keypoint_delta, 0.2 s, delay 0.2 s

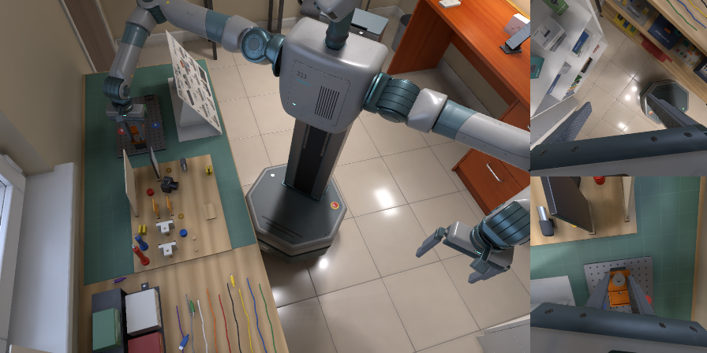R -472 1085 880, 0 100 0, -100 0 0, 39. L 519 839 281, 0 100 0, -87 0 48, 128. Base. Camera 1928, 4 84 54, 100 -5 0

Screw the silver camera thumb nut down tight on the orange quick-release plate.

R499500501490501533513501464 L500500500 B500500500
